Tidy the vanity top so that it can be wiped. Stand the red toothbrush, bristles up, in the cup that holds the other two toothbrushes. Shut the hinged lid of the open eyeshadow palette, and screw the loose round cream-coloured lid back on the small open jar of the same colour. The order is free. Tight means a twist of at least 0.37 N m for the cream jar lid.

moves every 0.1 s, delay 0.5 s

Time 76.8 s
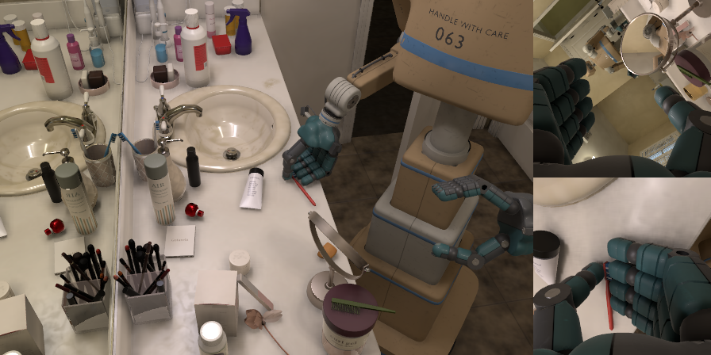C544 R526758521461590481581543540006t500462684i543494671m514494671r486494671l457494671e613688588 L590689415402512514501580440090t500560680i543444684m514444684r486444684l457444684e707695467

R499490501
R500492501
hold
hold
hold
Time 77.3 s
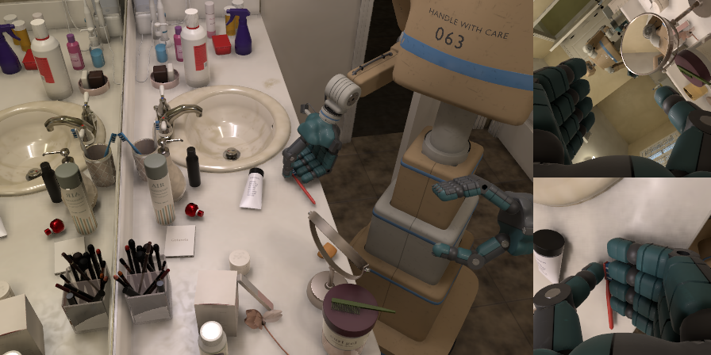C544 R526755521462590481581543540006t500462684i543494670m514494670r486494670l457494670e613688588 L590689415402512514501580440090t500560680i543444684m514444684r486444684l457444684e707694467

R491493501499500502500
R481486502497500503500
R471478503496500504500
R463473504496499506500
R460470504495499507500
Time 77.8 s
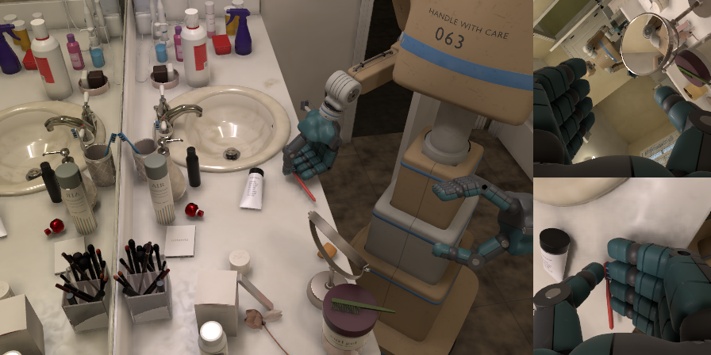C544 R526753521462590481581543540006t500462684i543494670m514494670r486494670l457494670e613688588 L590689415402512514501580440090t500560680i543444684m514444684r486444684l457444684e707694467

R459469504495499507500
R460470504495499507500
R459470505496498508500
R459469506499493512500
R457468507503486516500
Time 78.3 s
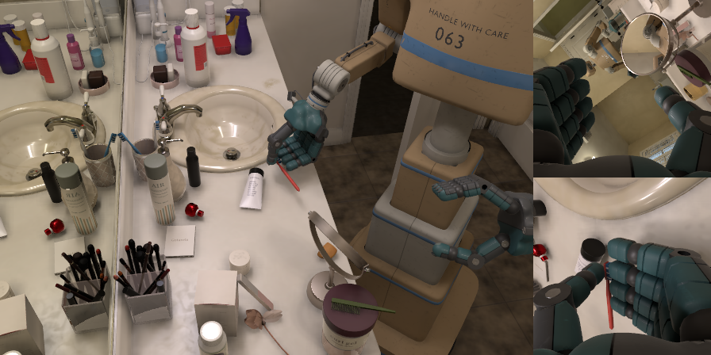C544 R512743522455586476577551538006t500462684i543494670m514494670r486494670l457494670e597688599 L590689415402512514501580440090t500560680i543444684m514444684r486444684l457444684e707694467

R456468510509479522500
R455468511514474527500
R454467512517473530500
R454467512518475531500
R455468512519477532500
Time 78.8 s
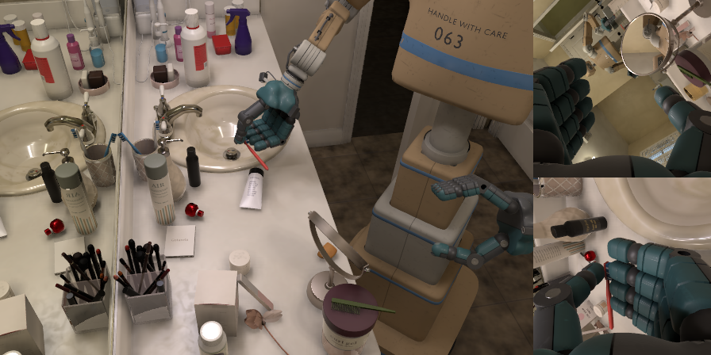C544 R490727524444576467565565540006t500462684i543494670m514494670r486494670l457494670e561673620 L589689415402512514501580439090t500560680i543444684m514444684r486444684l457444684e707694467

R454468512520479533500
R454468513520481534500
R454468513521483535500
R454468513522486536500
R454469511522489536500
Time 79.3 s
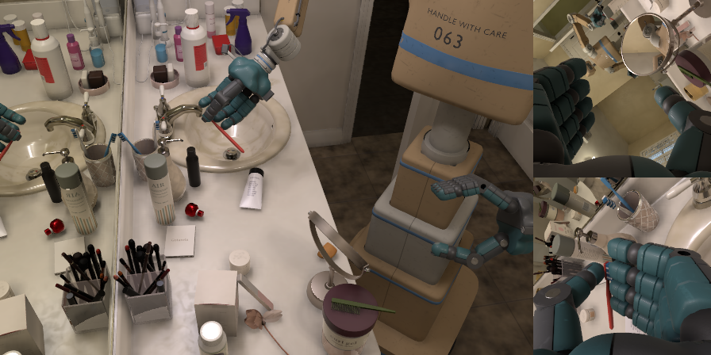C544 R464711529429555455504566575006t500462684i543494670m514494670r486494670l457494670e533640629 L589689415402512514501580439090t500560680i543444684m514444684r486444684l457444684e707694467

R459475505521492534500
R464483498519494530500
R471493489511497518500
R477500481
R482506476500501502500
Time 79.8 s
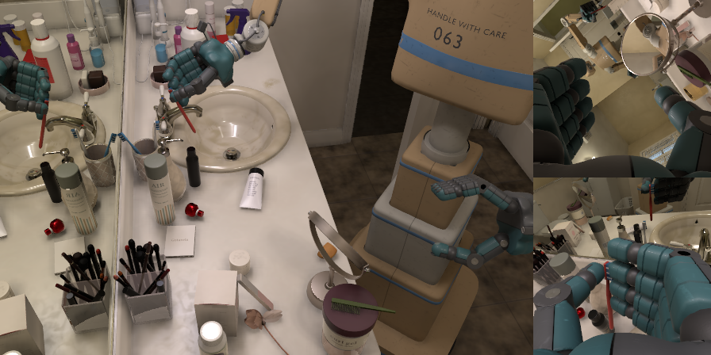C544 R438694534421527446449517584006t500462684i543494670m514494670r486494670l457494670e522624626 L589689415402512514501580439090t500560680i543444684m514444684r486444684l457444684e707694467

R486510474
R491509478
R495506484
R499503493
hold
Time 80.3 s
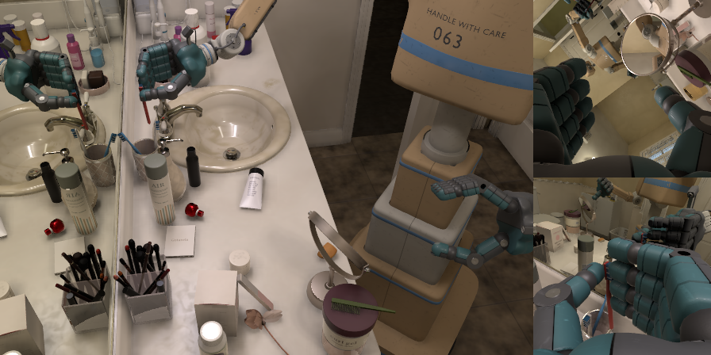C544 R420689528419511443442481579006t500462684i543494670m514494670r486494670l457494670e522640621 L589689415402512514501580439090t500560680i543444684m514444684r486444684l457444684e708694467

R502499501
hold
hold
hold
hold
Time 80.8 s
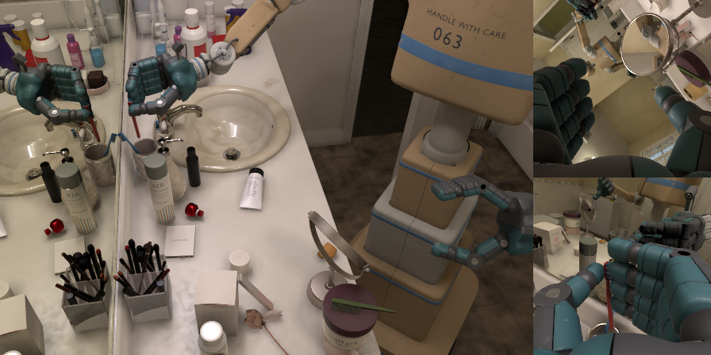C544 R416693519418511443442481580006t500462684i543494670m514494670r486494670l457494670e522656613 L589689415402512514501580439090t500560680i543444684m514444684r486444684l457444684e708694467

R503497501
hold
hold
hold
R501503501501501499500
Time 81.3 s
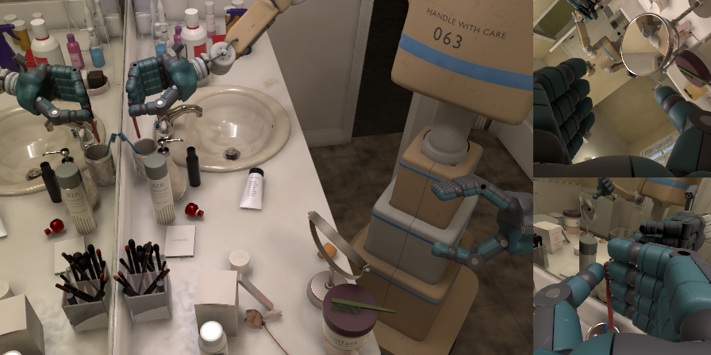C544 R416693519418511443442481579006t500462684i543494670m514494670r486494670l457494670e522656613 L589689415402512514501580439090t500560680i543444684m514444684r486444684l457444684e708694467

R501509503502501497500
R502516504501501496500
R502522504501501497500
R501526502
R501527501
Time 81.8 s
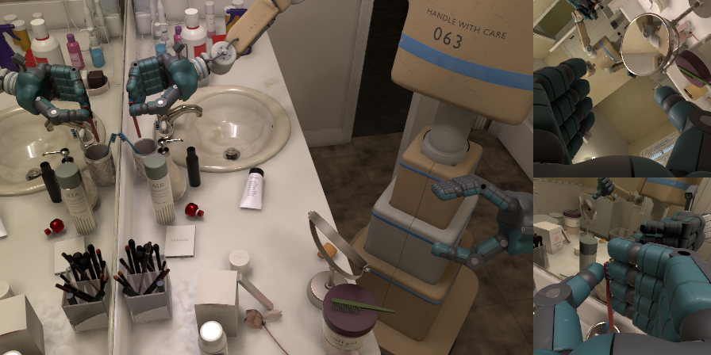C544 R416693519418511444443481580006t500462684i543494670m514494670r486494670l457494670e522655613 L589689415402512514501580439090t500560680i543444684m514444684r486444684l457444684e708694467

R501527501
R501526501500501500500
R502521500
R502515500
R502510501
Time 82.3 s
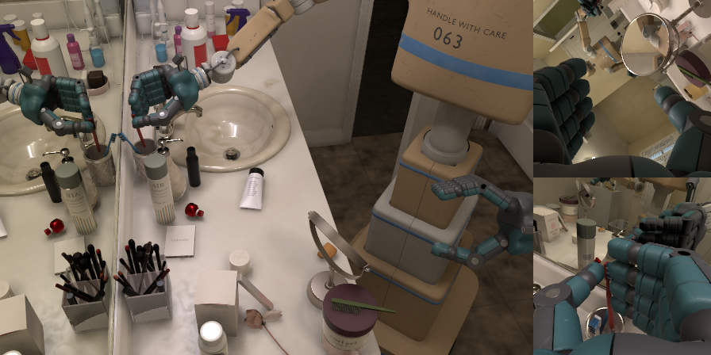C544 R416705520418516445443482580006t500462684i543494670m514494670r486494670l457494670e525662610 L589689415402512514501580439090t500560680i543444684m514444684r486444684l457444684e708694467

R501507501
R501502500500500499500
hold
hold
hold
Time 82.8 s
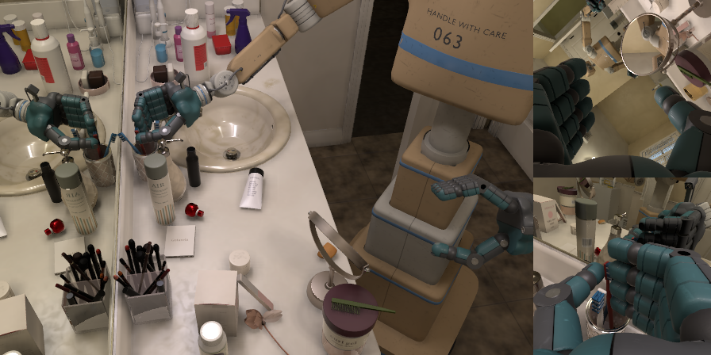C544 R416718520417516446444481581006t500462684i543494670m514494670r486494670l457494670e529672604 L589689415402512514501580439090t500560680i543444684m514444684r486444684l457444684e708694467

Rt500491500i500499501m500499501r500499501l500499501
hold
Ri500498501m500498501r500498501l500498501
Rt500492499r500498500
Rt500495498i500500499m500500499r500500499l500500499
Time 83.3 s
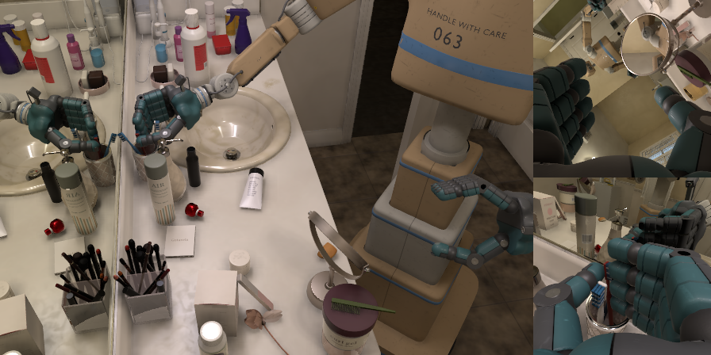C544 R416720520418517446443482580006t500462684i543494670m514494670r486494670l457494670e530674602 L589689415402512514501580439090t500560680i543444684m514444684r486444684l457444684e708694467

hold
Rt500500498
Rt500502498i500501500m500501500r500501500l500501500
Rt500503498
hold
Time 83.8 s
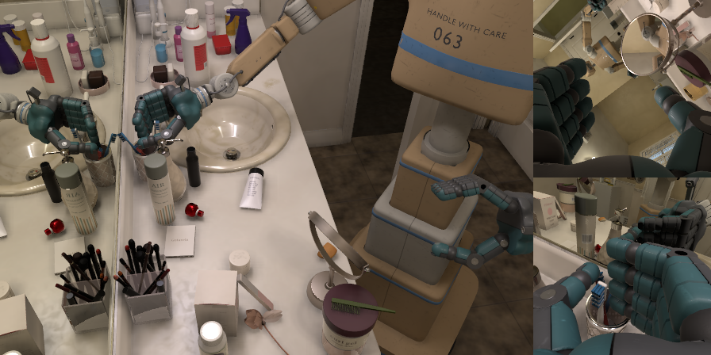C544 R416720520418517446443482580013t500453684i543492671m514492671r486492671l457492671e530674603 L589689415402512514501580439090t500560680i543444684m514444684r486444684l457444684e708694467

hold
hold
hold
hold
R501497500
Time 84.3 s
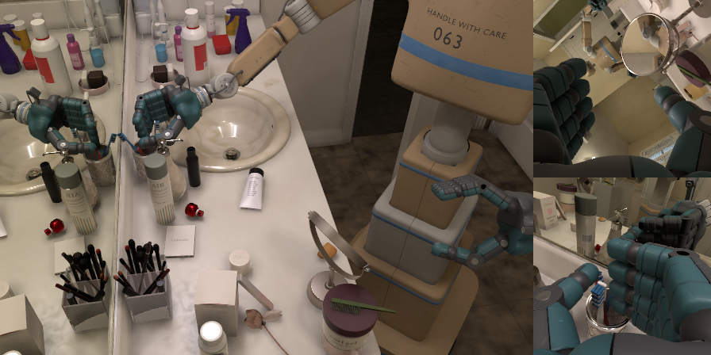C544 R416720520418517446443482580014t500454681i543493670m514493670r486493670l457493670e530674603 L589689415402512514501580439090t500560680i543444684m514444684r486444684l457444684e708694467

hold
R502497500
hold
R502496500
R501490500
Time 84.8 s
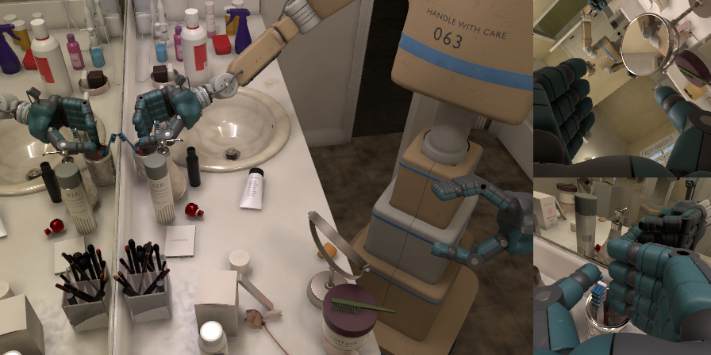C544 R416720520418517446443482580013t500455680i543493670m514493670r486493670l457493670e530674603 L589689415402512514501580439090t500560680i543444684m514444684r486444684l457444684e708694467

R501482500
R502472501
R502465501
R502462500
R504463501
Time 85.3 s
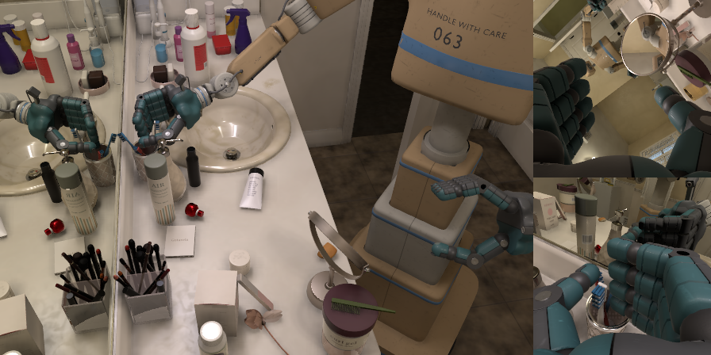C544 R416719520418517446443482581013t500455680i543493670m514493670r486493670l457493670e530673603 L589689415402512514501580439090t500560680i543444684m514444684r486444684l457444684e708694467

R512467506501500499500
R521474513502500497500
R530483519503500495500
R535491522504500494500
R537495523504500494500
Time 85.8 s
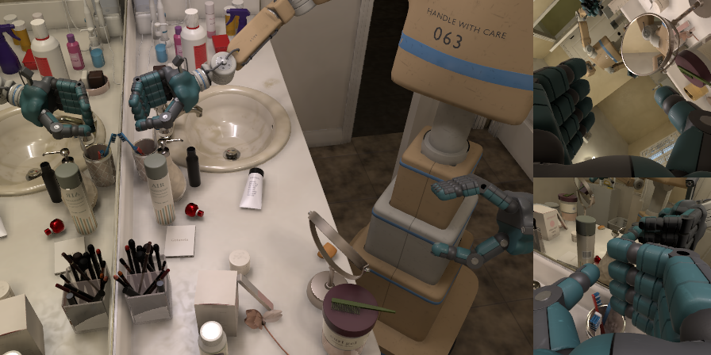C544 R416703520418517446443482580013t500455680i543493670m514493670r486493670l457493670e526663610 L589689415402512514501580439090t500560680i543444684m514444684r486444684l457444684e708694467

R536496523504500495500
R529497518503500496500
R521497513502500496500
R511497507
R504497502
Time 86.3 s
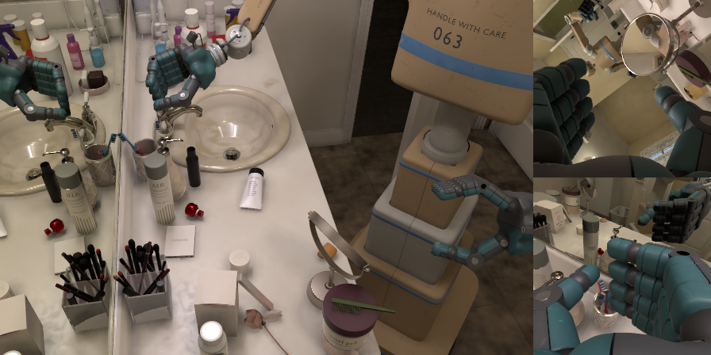C544 R430694529420527447442482579013t500455680i543493670m514493670r486493670l457493670e522636623 L589689415402512514501580439090t500560680i543444684m514444684r486444684l457444684e708694467

hold
hold
hold
hold
hold
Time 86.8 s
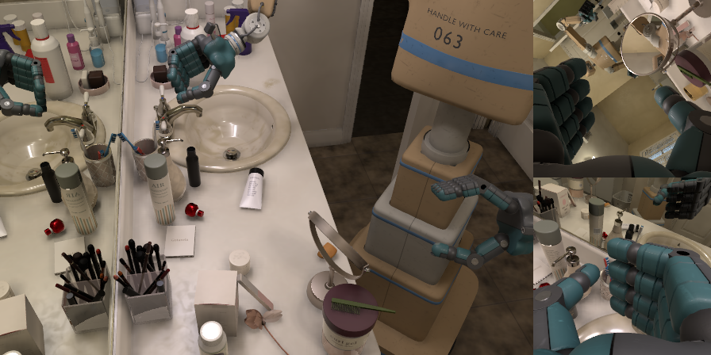C544 R441694536422535449441482579013t500455680i543493670m514493670r486493670l457493670e516610621 L589689415402512514501580440090t500560680i543444684m514444684r486444684l457444684e707694467

hold
hold
hold
hold
hold
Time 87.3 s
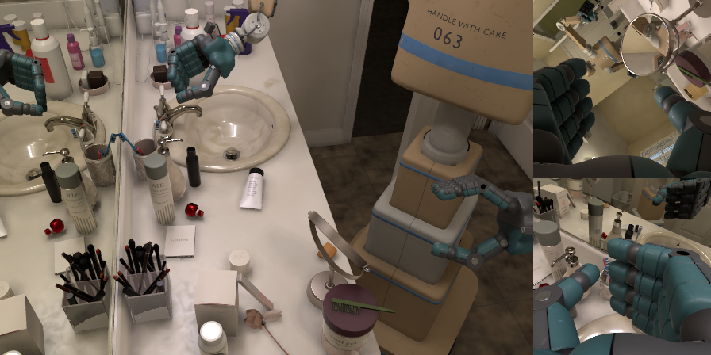C544 R441694537422535449441482579013t500455680i543493670m514493670r486493670l457493670e516610622 L589689415402512514501580439090t500560680i543444684m514444684r486444684l457444684e707694467

hold
hold
hold
hold
hold
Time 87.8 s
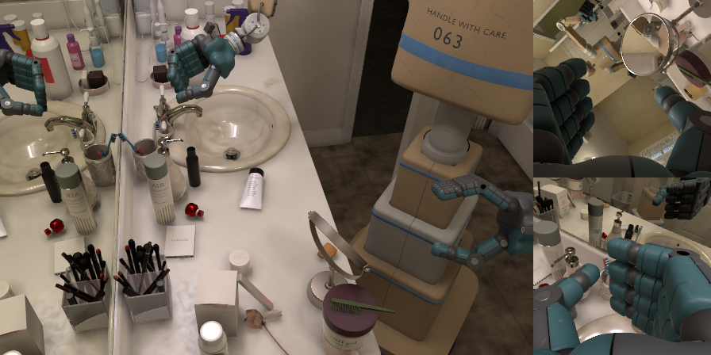C544 R441694537422535449441482579013t500455680i543493670m514493670r486493670l457493670e516610622 L589689415402512514501580439090t500560680i543444684m514444684r486444684l457444684e707694467

hold
hold
hold
hold
hold
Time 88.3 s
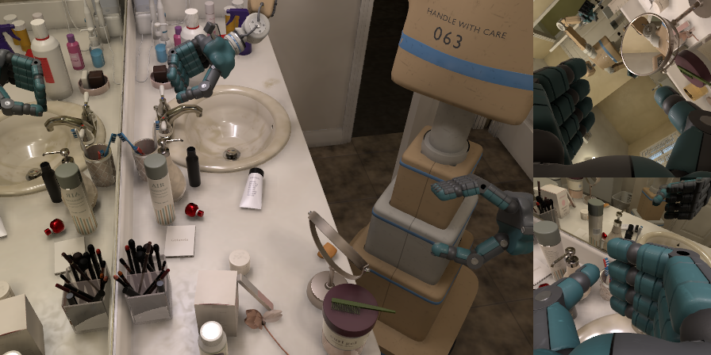C544 R441694537422535449441483579013t500455680i543493670m514493670r486493670l457493670e516610622 L589689415402512514501580439090t500560680i543444684m514444684r486444684l457444684e707694467

done
